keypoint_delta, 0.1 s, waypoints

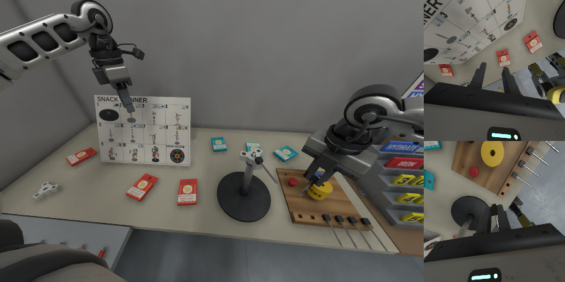R 275 317 223, 3 100 2, 60 0 -80, 15. L -266 203 415, 0 100 0, 64 0 -76, 36. Base. Head 20 40. Camera 505, 0 64 77, 100 0 0

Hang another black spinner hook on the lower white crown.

R461460520512500487486500506 L500500500 B500500500 E497500
